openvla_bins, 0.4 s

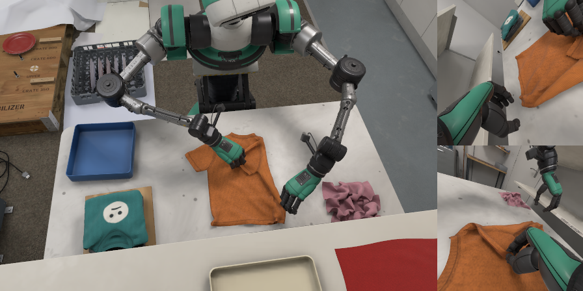R 71 45 1231, 23 41 88, 81 41 -41, 0, tips 13 46 121, 17 58 126, 4 56 125, -13 49 122, -28 52 109. L 245 180 1064, 11 73 67, 91 -35 23, 36, tips 15 -21 124, 21 -72 125, 4 -73 125, -13 -73 122, -27 -75 109. Base. Camera 1093, 2 -53 -85

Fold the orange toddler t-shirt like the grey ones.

128 128 128 128 128 128 0 128 128 128 128 128 128 128 128 128 128 128 128 128 128 128 125 135 136 128 133 136 87 128 127 128 128 129 128 128 130 128 128 130 128 128 130 128 128 128 128
